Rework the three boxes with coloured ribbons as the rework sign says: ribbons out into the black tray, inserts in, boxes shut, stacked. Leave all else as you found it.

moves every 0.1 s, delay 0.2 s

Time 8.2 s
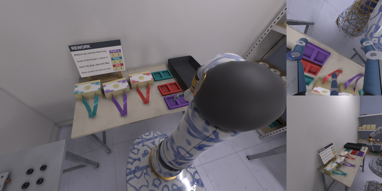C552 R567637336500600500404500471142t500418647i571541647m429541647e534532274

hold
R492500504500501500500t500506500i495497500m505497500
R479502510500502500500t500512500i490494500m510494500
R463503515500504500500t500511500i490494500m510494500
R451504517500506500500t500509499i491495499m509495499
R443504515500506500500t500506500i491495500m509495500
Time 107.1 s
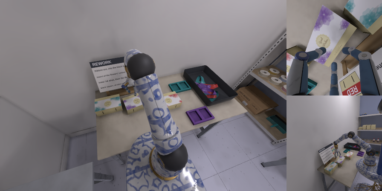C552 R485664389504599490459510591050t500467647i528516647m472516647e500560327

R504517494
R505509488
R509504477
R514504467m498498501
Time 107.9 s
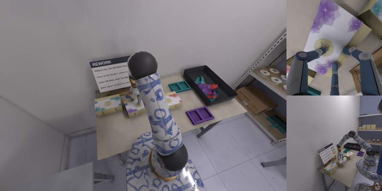C552 R492675376503600492459509591050t500467647i528518646m473518646e502556323

R501492498
Rm501501500
hold
hold
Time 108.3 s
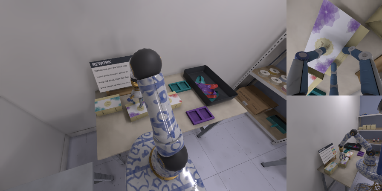C552 R495672369504599491459510591051t500467647i529516646m470515647e504552319

R501488500
R505477502499503500500
R517479507494512499500
R529486514488521499500
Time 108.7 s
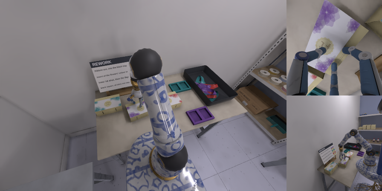C552 R495670369504599490459511591051t500467647i529516646m471517647e505551318

R534492517486524500500
R534494516487523501500e511518526
R527496512490518501500
R519498509493512501500
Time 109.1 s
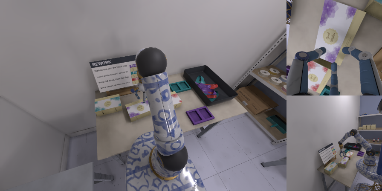C552 R505663373501597476483524596051t500467647i529516646m471517647e509554323

R510499504496506500500
hold
hold
hold
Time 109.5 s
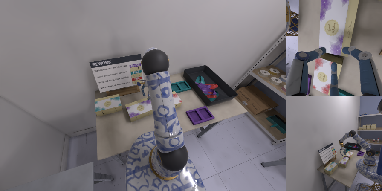C552 R513662377494594466502534594051t500467647i529516646m471517647e512559330

hold
R500512499500501500500
R500523498
R500526499500501500500
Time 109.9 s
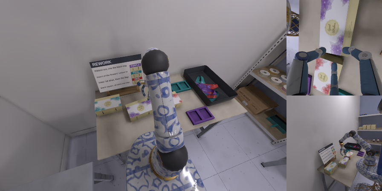C552 R514662377494594466502534594051t500467647i529516646m471517647e512559330

R501524499500501500500
R500519499
R500513499
R500507499i500501501
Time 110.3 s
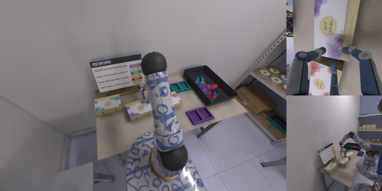C552 R514672376493594465503535594051t500467647i529516646m471517647e512563334

Ri500503502
Ri501504503
Ri501505503
Rm508495500
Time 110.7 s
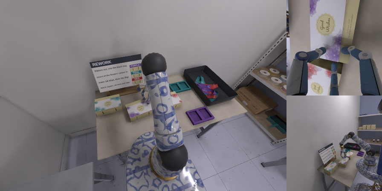C552 R513675377492594466503534594049t500467647i528513645m471517647e512564335

Rm507496501
Rm513493495
Rm513493495
hold
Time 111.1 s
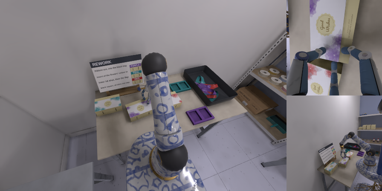C552 R513675377492594467503534594046t500467647i528513645m476514648e512564335

Rm508496498
R499505498499500499500i499506502m505498499
hold
Rm504499499
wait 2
R497504498496500492500
R496502499494499485500
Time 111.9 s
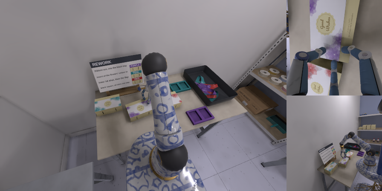C552 R514674377492594467503533594043t500467647i530513645m480511645e512564335

R495502499493499482500
R496502499493499481500
R496502499492499481500i502507503
R496501499492499482500i504508503m504497498
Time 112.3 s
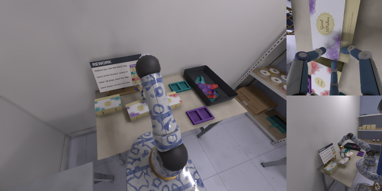C552 R513673377507592462508538592043t500467647i527512645m479512646e506568336

R498497497495498487500i506508503
R500493495497496492500i508508503
R503493491498488497500
R505495488499482500500i504504501m504497498
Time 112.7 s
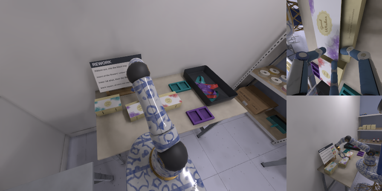C552 R512672377528585455516543589042t500467647i526513645m479513646e497575337

R507493490500487506500i501501500m506497497
R508491494499495511500i501501500m504498498
R506493497
R501497499499500503500m501499500
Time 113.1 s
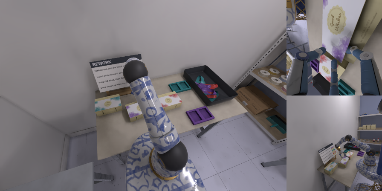C552 R514669373535584459499544590044t500467647i532519647m484509644e496569333

hold
hold
R502490494500500503500i496497500m485508504
R504480486500499506500
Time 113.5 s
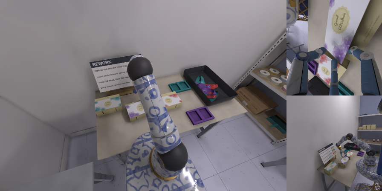C552 R515668372529586458495545589042t500467647i532520647m486508643e499566332

R507475478499497512500
R510476472498496516500
R511480466498498511500
R511485463499499504500m499501500
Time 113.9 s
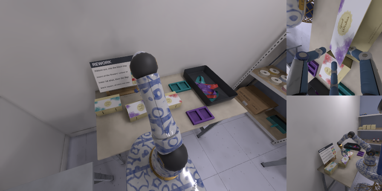C552 R517661367521589459489544589049t500467647i529518647m473515646e504558327

R511494462
R513501463
R512505470
R509506478
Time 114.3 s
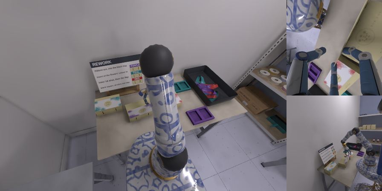C552 R521655352513590458482544588051t500467647i529517647m471516647e512547315

R505504489
hold
hold
hold
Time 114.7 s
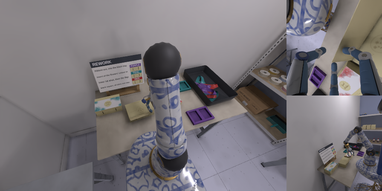C552 R525657342513590458482544588051t500467647i529517647m471517647e514544311

hold
R497488509t500498500i502501500m499501500
R492478517500499499500t500493500i507503500m494504500
R480478520501491495500t500487500i511506500m489506500
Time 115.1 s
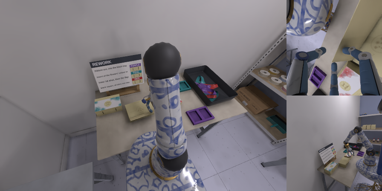C552 R525657342513590458482544588051t500467647i529517647m471517647e514544311

R467484517503481491500t500487500i511506500m489506500e476503493
R457496509505473488500
R454508502506469487500
R455513499507467487500m498501500
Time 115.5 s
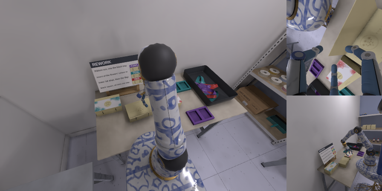C552 R517649349525589462473544586071t500456647i537522647m463522647e509544309

R455514498508467489500
R456513497509466491500
R458513497509466492500
R460512497509467494500
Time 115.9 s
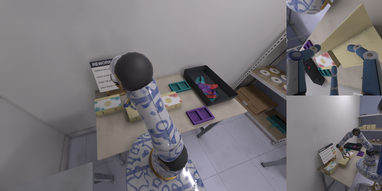C552 R498653351553584490444544570080t500452647i541524647m459524647e495547303

R463512498508469496500
R471509499506475497500
R480506499504483498500
R490503499502491500500
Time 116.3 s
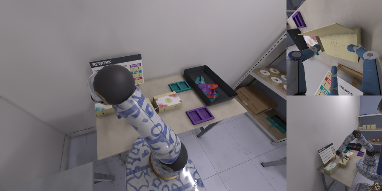C552 R481658351557577528420544541080t500452647i541524647m459524647e484550295

hold
hold
hold
hold
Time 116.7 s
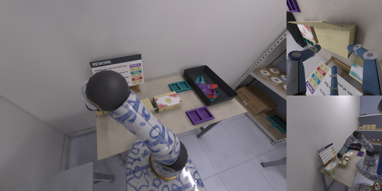C552 R475660351553575540415544529080t500452647i541524647m459524647e482550292

R501512502500501500500
R502525505
R503531506500501500500
R505529506500502500500
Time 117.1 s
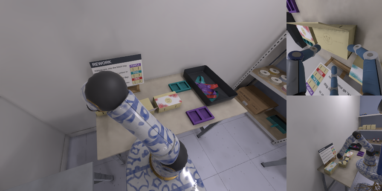C552 R475663352553575540415544530080t500452647i541524647m459524647e481551293

R509517506
R510503505
R508489503
R503480503
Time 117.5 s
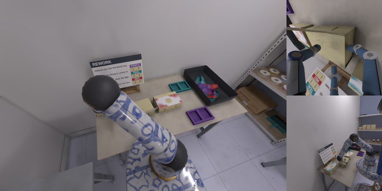C552 R478673354554575538416544532080t500452647i541524647m459524647e475558297

R500472507
R498466513i500500499
R495464520
R491467528
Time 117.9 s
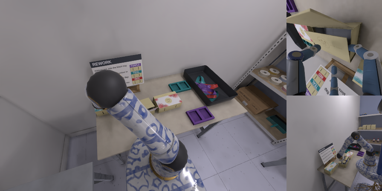C552 R479663357554575539416544531081t500452647i542524647m459524647e480553296

R487474535
R485482539i499499500
R484493540
R484501540
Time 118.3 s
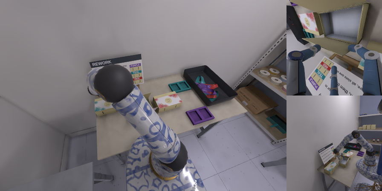C552 R475650370554575538416544531081t500452647i542524646m459524647e484551299

R487506533
R490507524
R495505512
R498502504
